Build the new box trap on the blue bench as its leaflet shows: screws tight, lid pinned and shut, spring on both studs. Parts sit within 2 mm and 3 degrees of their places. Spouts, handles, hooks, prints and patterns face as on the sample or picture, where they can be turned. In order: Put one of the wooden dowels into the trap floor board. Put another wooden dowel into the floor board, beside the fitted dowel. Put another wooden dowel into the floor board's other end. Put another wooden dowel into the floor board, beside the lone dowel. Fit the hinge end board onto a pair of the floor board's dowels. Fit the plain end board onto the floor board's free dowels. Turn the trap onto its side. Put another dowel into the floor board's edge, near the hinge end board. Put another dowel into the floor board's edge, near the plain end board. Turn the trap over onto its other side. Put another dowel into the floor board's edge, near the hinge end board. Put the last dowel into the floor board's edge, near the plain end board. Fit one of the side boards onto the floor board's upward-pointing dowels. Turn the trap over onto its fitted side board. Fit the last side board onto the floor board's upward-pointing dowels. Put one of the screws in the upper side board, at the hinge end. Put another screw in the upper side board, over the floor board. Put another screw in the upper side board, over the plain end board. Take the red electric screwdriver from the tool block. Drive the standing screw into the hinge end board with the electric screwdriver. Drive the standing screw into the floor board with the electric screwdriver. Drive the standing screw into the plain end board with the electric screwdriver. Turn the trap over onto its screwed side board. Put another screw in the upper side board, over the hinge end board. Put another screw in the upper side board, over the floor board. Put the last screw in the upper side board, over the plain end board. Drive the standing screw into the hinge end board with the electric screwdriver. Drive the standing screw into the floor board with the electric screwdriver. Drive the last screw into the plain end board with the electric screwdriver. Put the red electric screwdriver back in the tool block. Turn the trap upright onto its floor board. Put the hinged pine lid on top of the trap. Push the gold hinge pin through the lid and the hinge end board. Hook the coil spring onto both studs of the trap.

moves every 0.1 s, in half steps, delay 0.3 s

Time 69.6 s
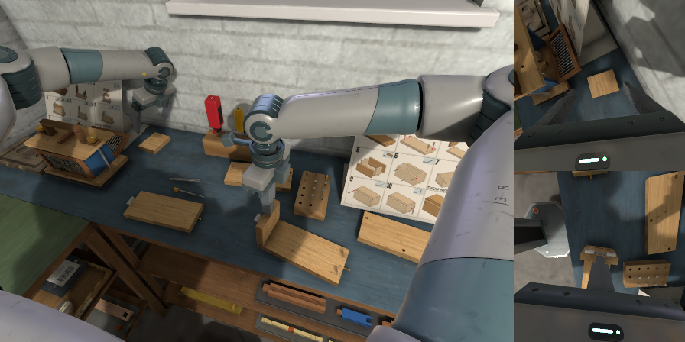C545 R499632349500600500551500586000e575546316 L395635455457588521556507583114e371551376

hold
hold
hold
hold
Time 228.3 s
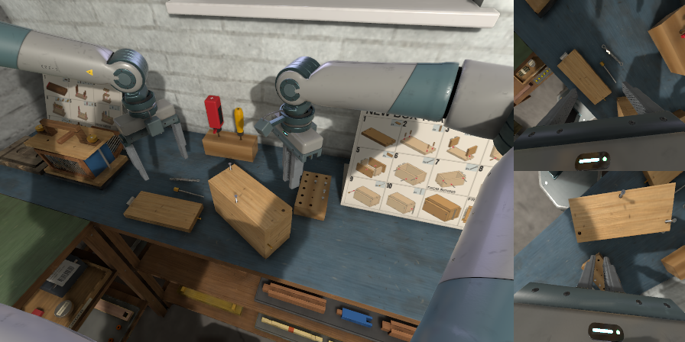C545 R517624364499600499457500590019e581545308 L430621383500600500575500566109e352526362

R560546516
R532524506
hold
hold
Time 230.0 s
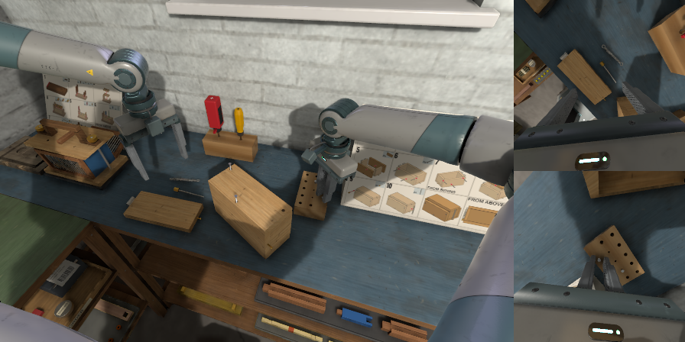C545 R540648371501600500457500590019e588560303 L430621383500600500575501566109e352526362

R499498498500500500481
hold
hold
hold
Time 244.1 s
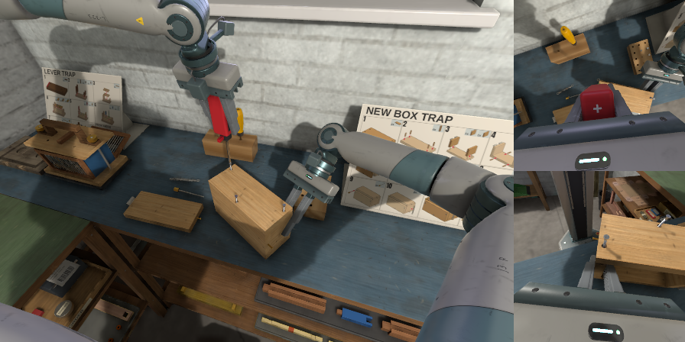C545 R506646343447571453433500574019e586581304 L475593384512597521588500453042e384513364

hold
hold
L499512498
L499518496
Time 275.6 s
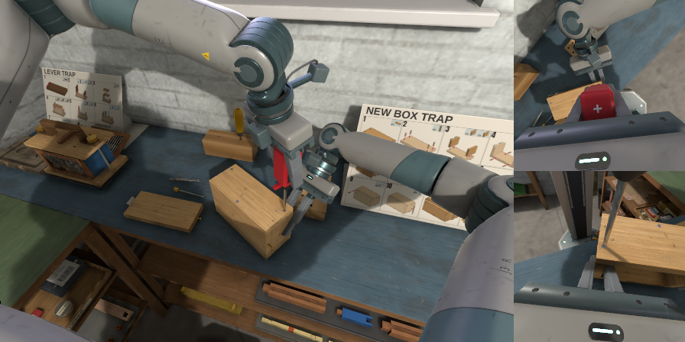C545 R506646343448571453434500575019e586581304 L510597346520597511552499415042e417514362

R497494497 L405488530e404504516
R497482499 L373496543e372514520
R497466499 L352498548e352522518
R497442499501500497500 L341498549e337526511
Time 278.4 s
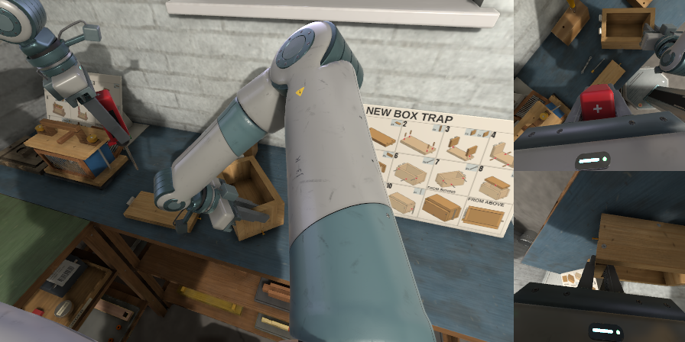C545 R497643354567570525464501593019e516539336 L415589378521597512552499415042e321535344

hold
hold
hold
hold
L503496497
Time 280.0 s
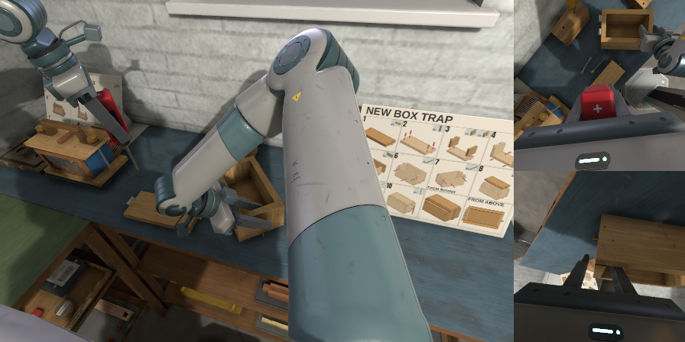C545 R497645354567570526464500593050e515541337 L415589378521597512552499415042e321535344

hold
hold
hold
R503498497
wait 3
R491488492
R479476488
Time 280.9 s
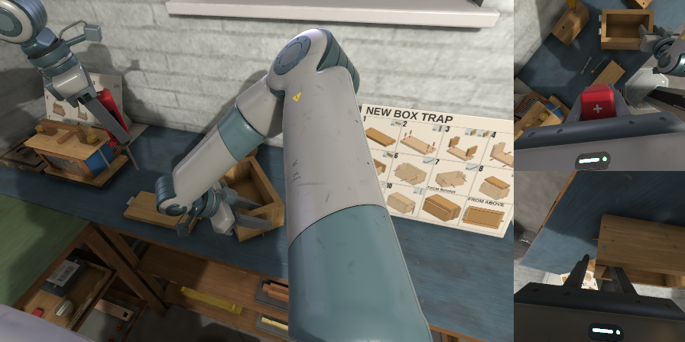C545 R497645354567570525464501593050e515541337 L415589378521597512552499415042e321535344

R463460483
R453448480
R448442477501500502500
R450444477
R465458482497500509500
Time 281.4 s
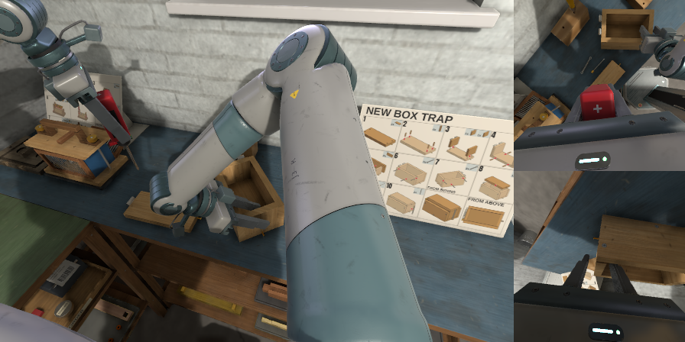C545 R494642353567570525464501593050e513540337 L415589378521597512552499415042e321535344

R484472491492500520500 L503496497
R509486501485500537500
R525494506480500553500e664492474
R537498511474500566500e707508457
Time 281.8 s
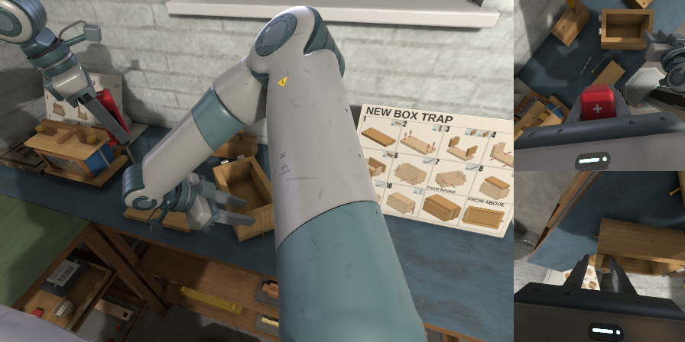C545 R485633349566571525464500593050e509534335 L415589378521597512552499415042e321535344

R539500510471500575500e729532440
R538500513470500580500e728560425
R538498513471500582500e711576412
R539496514471502582500e684598408
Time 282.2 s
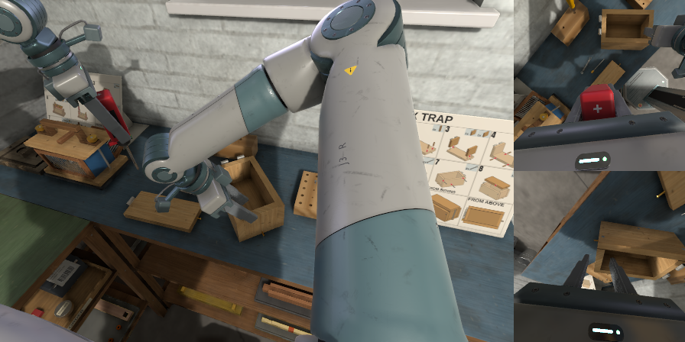C545 R488632350545588517464501593050e532532332 L415589378521597512552499415042e322535344

R541494514471502582500e657606407
R541492514471500582500
R541492514471500582500
R538490513473500577500
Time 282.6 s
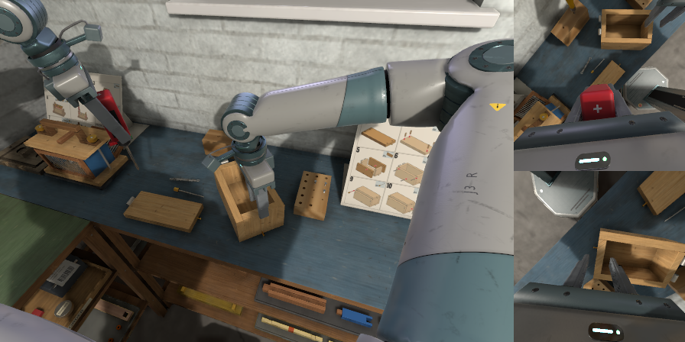C545 R494632353501600499464501593050e568543318 L415589378521597512552499415042e321535344

R535488511475500570500
R528488507482500553500
R520492504487500538500
R509494501
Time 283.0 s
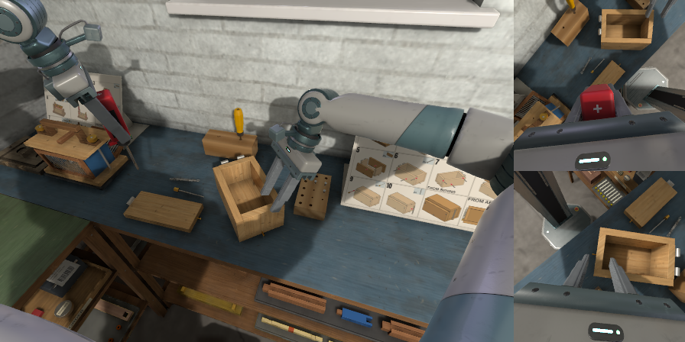C545 R501631355456588482464501593050e587562304 L415589378521597512552499415042e321535344

R504496499497500509500
hold
hold
hold
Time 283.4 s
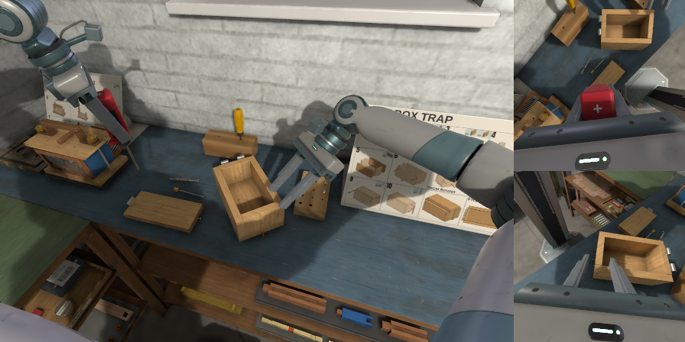C545 R505629357435572475464500593050e591574300 L415589378521597512552499415042e321535344

hold
R499500498
hold
hold
R499500496
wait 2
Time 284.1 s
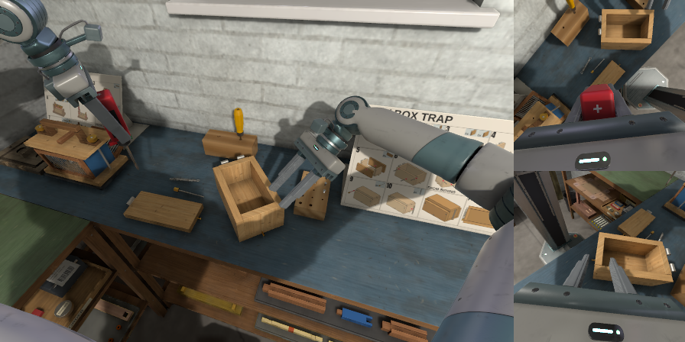C545 R505629357434571474464500593050e591574300 L415589378521597512552499415042e321535344

hold
R492510494
R480522492e494508506
R465538484
R456546481
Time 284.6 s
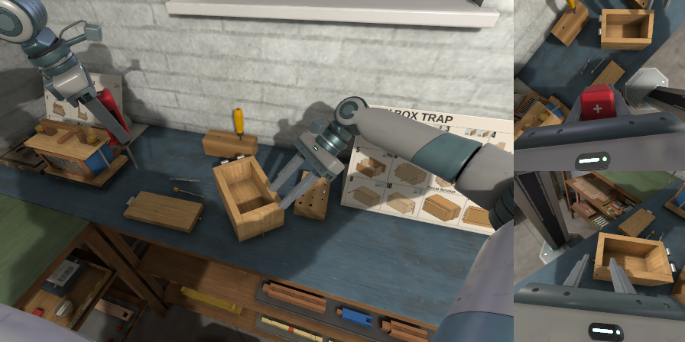C545 R504629357434571474464500593050e591574300 L415589378521597512552499415042e321535344

R450554477
R448554477500500500500
R453548480
R463538483
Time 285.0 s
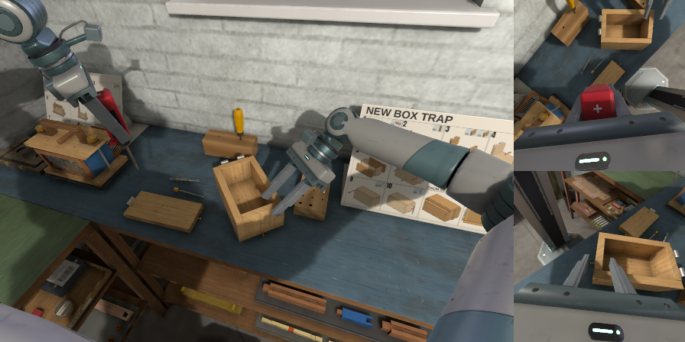C545 R500635355434571474464500593050e590577301 L415589378521597512552499415042e321535344

R477524489e492508507
Re494502506
hold
R501498496500500500460
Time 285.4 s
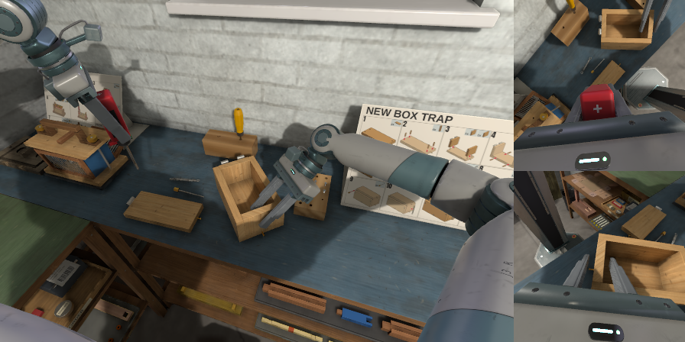C545 R491644352434571474463500593050e587582303 L415589378521597512552499415042e321535344

R501498497500500500460
R501498497500500500460
R501498497500500500481
hold
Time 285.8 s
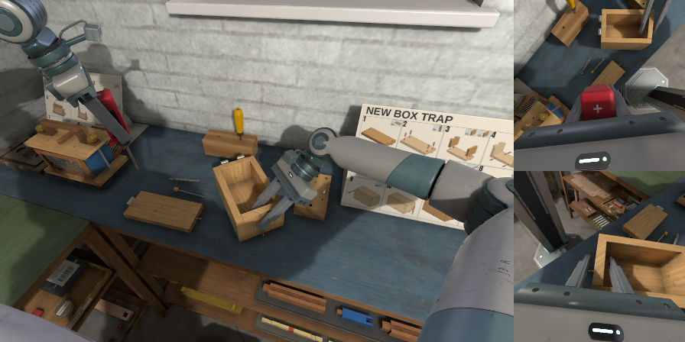C545 R490645351434571474464500593029e587582303 L415589378521597512552499415042e321535344

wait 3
R502496499
hold
hold
R501496497
R501488497
R501474497
R502454499504500501500
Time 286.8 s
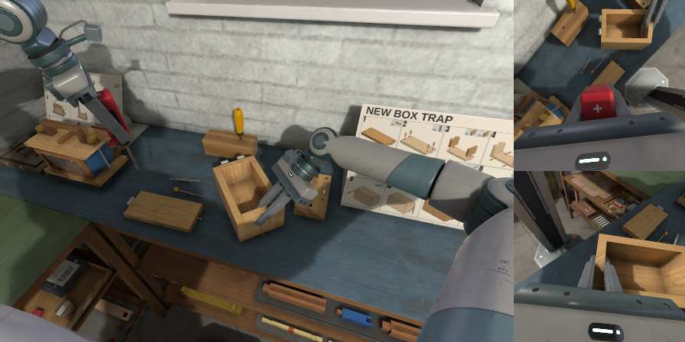C545 R490645351434571474463500593019e587582303 L415589378521597512552499415042e321535344

R503438501511496502500
R506432504525490506500
R513436506541484507500e525472475
R513452500553478507500e532480464
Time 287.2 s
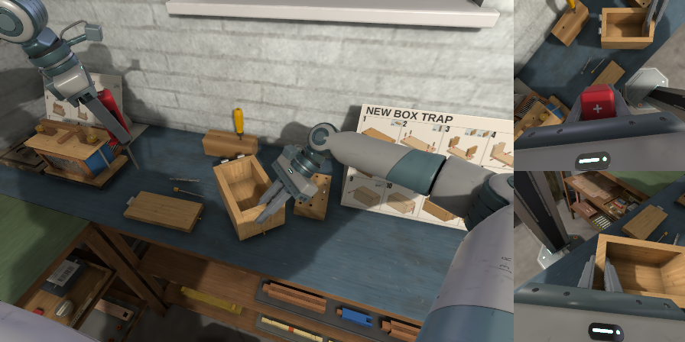C545 R491641351435571473463502593019e587580304 L415589378521597512552499415042e321535344

R508468487561474505500e539484453
R505484484564470502500e535498454
R508490497566470501500e527504461
R515494525567466498500e518508473
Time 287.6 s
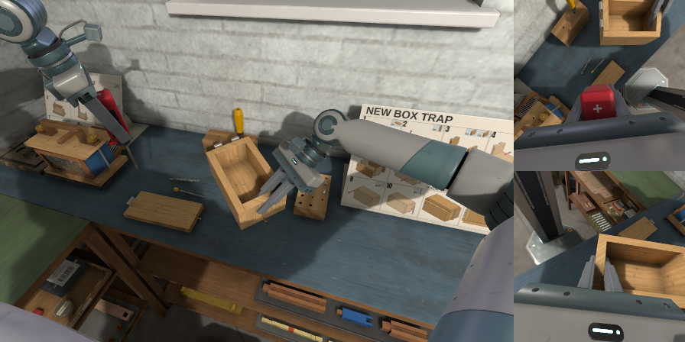C545 R492633352435574480456486589019e590575300 L415589378521597512552499415042e321535344

R522496554570464495500e513508481
R529496573575462492500e508508487
R532494582578460486500e507508489
R532496582578460482500e504510492
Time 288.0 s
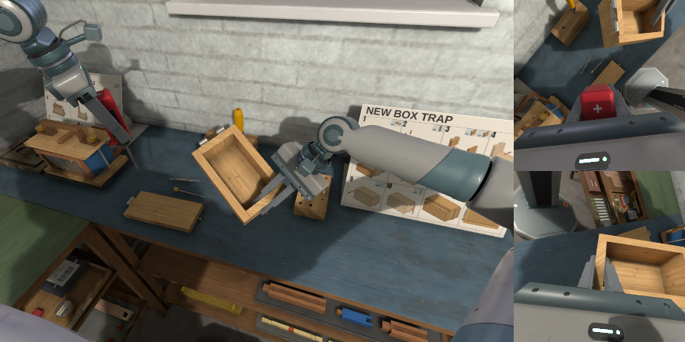C545 R493632353439579498439454565019e595575294 L415589378521597512552499415042e321535344

R533498580577458478500e504512492
R533502580575458477500e501514496
R533506580573458473500e501516496
R533512580570460470500e501518496
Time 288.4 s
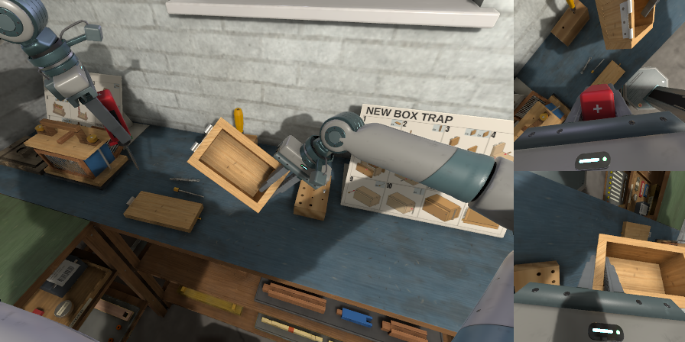C545 R499632367445581518423442525019e595575293 L415589378521597512552499415042e321535344

R532516576568460464500e499518498
R533516573565462461500e496520501
R532516569561464461500e495518504
R529516560552468466500
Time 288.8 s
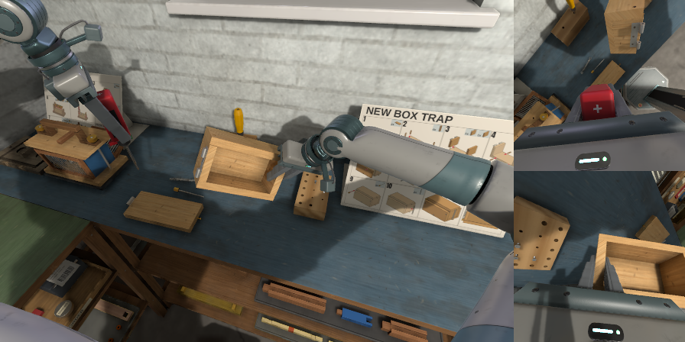C545 R504635381453579539412457482019e595576293 L415589378521597512552499415042e321535344

R522518547539476472500
R514524529526484483500
R506534513
R501538502505496503500
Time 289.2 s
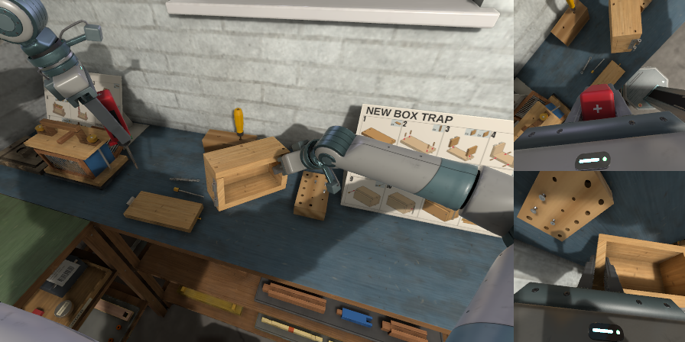C545 R510638393463574556412491453019e594578294 L415589378521597512552499415042e321535344

R499532498
R501520496
hold
hold
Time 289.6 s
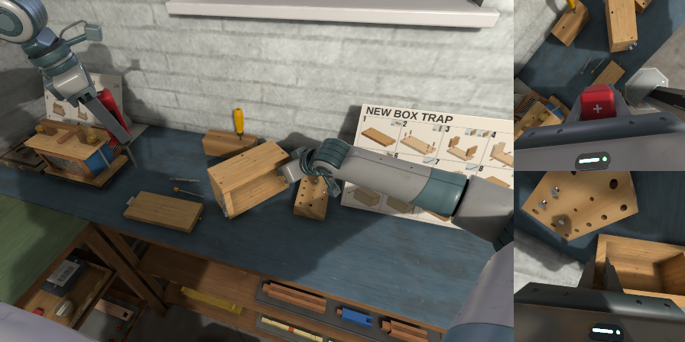C545 R511645396465572561414502448019e593583295 L415589378521597512552499415042e321535344

R501500496
hold
hold
R499504496499500498532
hold
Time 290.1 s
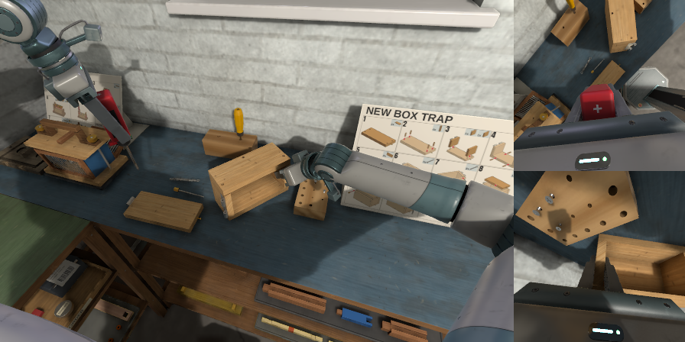C545 R511646396463571561414500448019e593585294 L415589378521597512552499415042e321535344

hold
hold
hold
hold
R505488490
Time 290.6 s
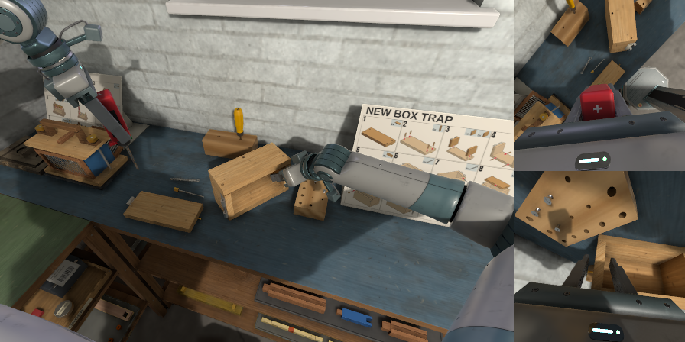C545 R511647396464571560414500448051e593585294 L415589378521597512552499415042e321535344

R511478482
R519462468
R526452458
R530444452
R530444450
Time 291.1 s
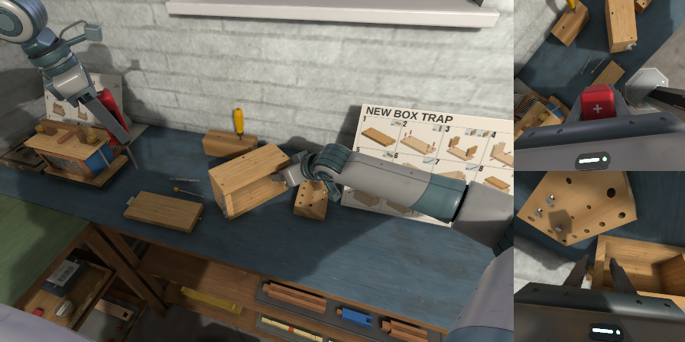C545 R511646395464571560414500448051e594584293 L415589378521597512552499415042e321535344

R528454459494502502500
R527468468488508502500
R532488476473518503500
R536504482461526503500
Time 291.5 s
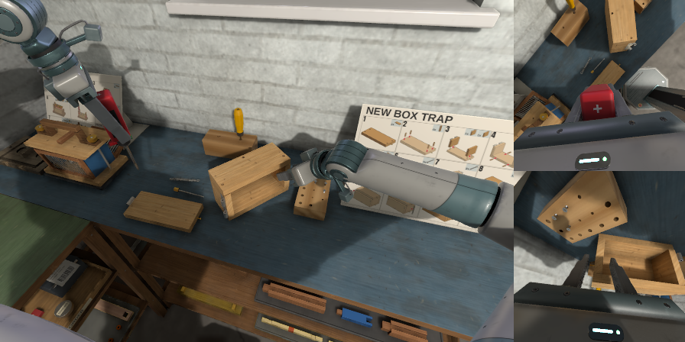C545 R516638388464571561414500449051e599579286 L415589378521597512552499415042e321535344

R545516485450536502500
R552520485443544500468
R556522483442552496500
R557520481441554495500
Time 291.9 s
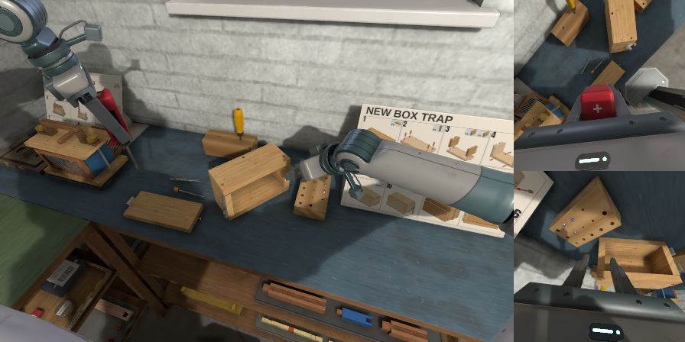C545 R521635384468577554410493456051e601574285 L415589378521597512552499415042e321535344

R559518480444556489500
R558518478447558486500
R552514480452554482500
R547512482458548482500e453478556 Le503500503
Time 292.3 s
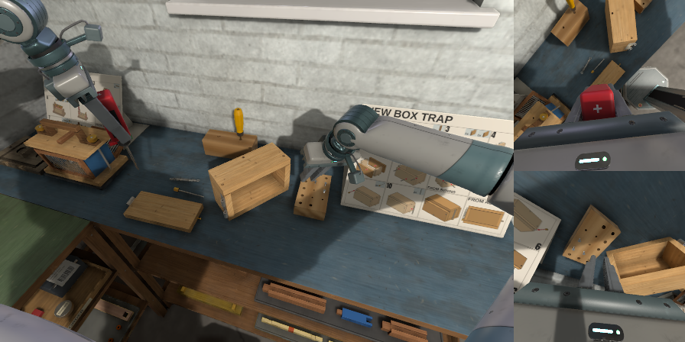C545 R530639381480592533402484486019e596568292 L415589378521597512552499415042e321535344

R535508486470536485500
R527504491479526488500
R515502493
hold
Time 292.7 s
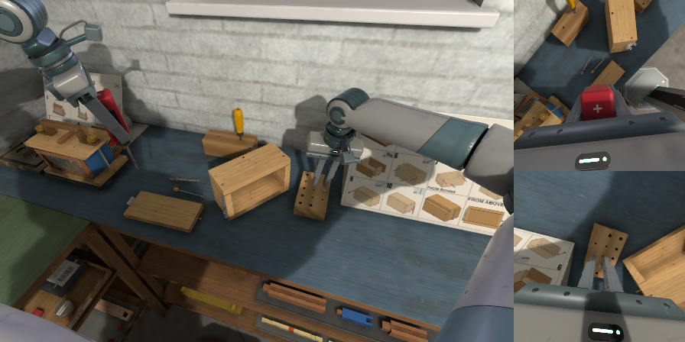C545 R539642378495599509403493521019e590565302 L415589378521597512552499415042e321535344

hold
hold
R501508497
R501516497
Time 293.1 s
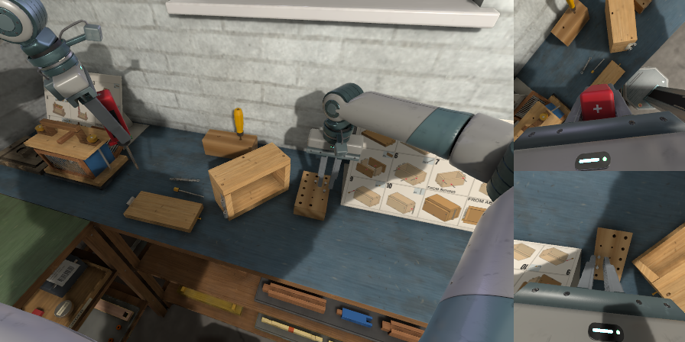C545 R542642378500600500405500533019e586563305 L415589378521597512552499415042e321535344

R501528497
R501530497
R501530497
R499524498
R499514498
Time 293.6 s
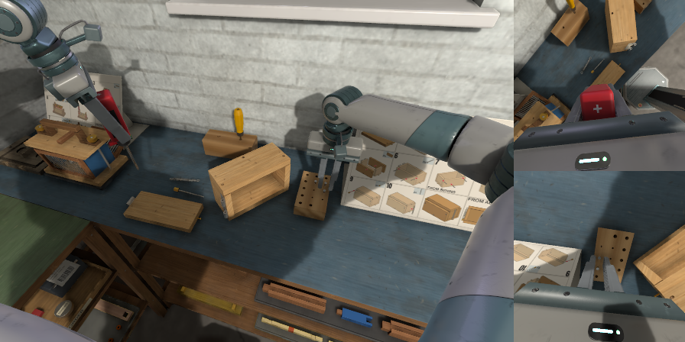C545 R542644378500600500405500532019e586564305 L415589378521597512552499415042e321535344

hold
hold
R501498497500500500481
hold
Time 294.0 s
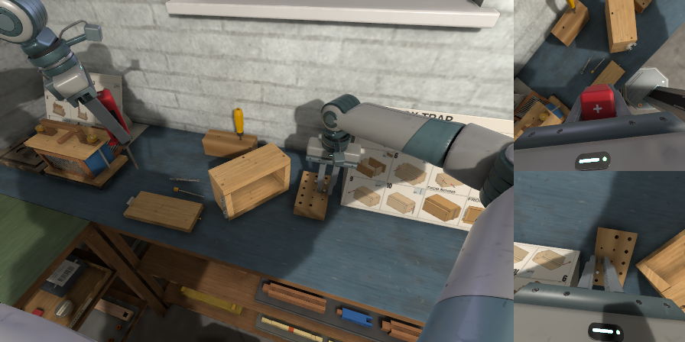C545 R543649378500600500405500532019e586567306 L415589378521597512552499415042e321535344

hold
hold
hold
hold
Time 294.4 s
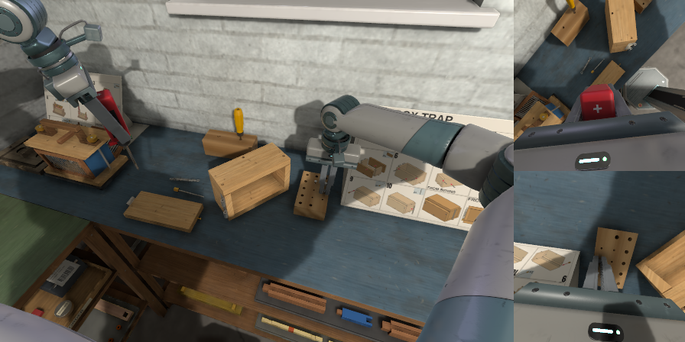C545 R543650378500600500405500532007e586567306 L415589378521597512552499415042e321535344

R501486496
R501468496
R501442497
R499422498e498458501
R491416497e496454501
R479422494e490456508
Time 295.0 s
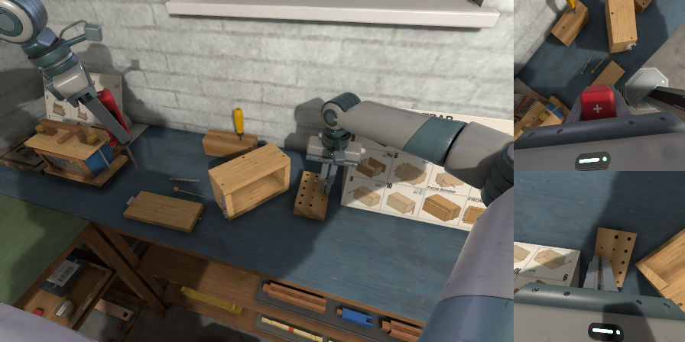C545 R543647377500600500405500532006e586566305 L415589378521597512552499415042e321535344

R451428491
R422430486
R393426483
R377420478e447454543
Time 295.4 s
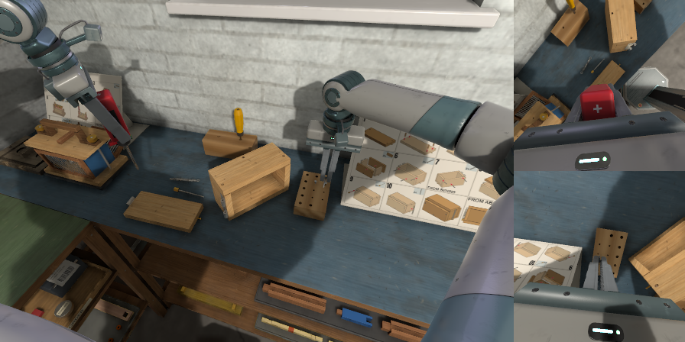C545 R541634377500600500405500533006e586559305 L415589378521597512552499415042e321535344

R368416479e439448546
R364416478e430446549
R359426476e422454552
R354442475e413462555
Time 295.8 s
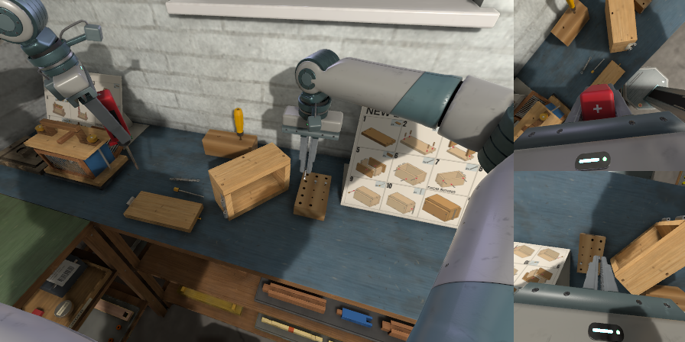C545 R523622375501600500405501532006e580552310 L415589378521597512552499415042e321535344

R350466475e408472554
R348488475e401484557
R357508477e404498553
R373520480e412506547
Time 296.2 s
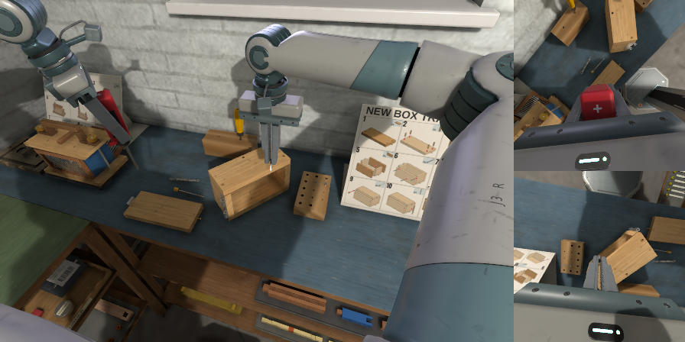C545 R499610371501600500405501532006e568543318 L415589378521597512552499415042e321535344

R406524483
R437520488
R468510492
R487504494
